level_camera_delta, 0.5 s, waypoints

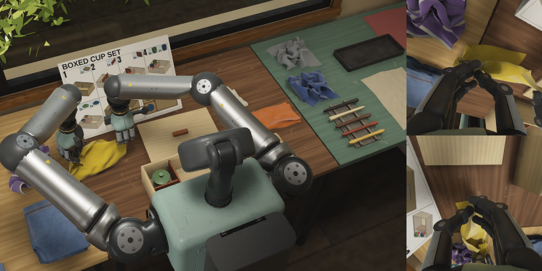R -202 1443 1126, 1 100 -2, 42 -3 -90, 0, tips 0 -10 145, 23 -2 145, 0 6 148, -23 1 145. L -363 1439 1042, -1 100 -1, 72 2 69, 0, tips 0 8 146, 23 3 145, 0 -9 149, -23 1 145. Base. Camera 1554, 4 78 62, 100 -5 0

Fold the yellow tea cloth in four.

R500498501500499500500t500506497i500500500m500493497r500500500 L499498501t500491496i500500500m500510496r500500500 B500500500
